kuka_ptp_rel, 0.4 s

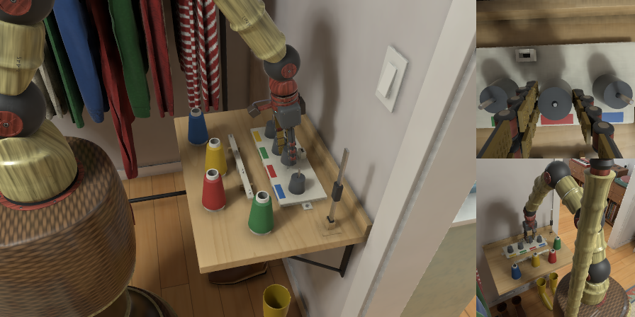R joints 3 21 32 91 0 27 6, 646 -13 77, 14 -2 -99, -15 -99 0, 41. Torso joints 245. Base. Camera 221 -722 786, 27 69 -67, 93 -37 0

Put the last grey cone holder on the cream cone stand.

PTP_REL {A1 -0.09, A2 2.13, A3 1.30, A4 -0.69, A5 -0.21, A6 -3.03, A7 0.34}
GRIP(32.9)
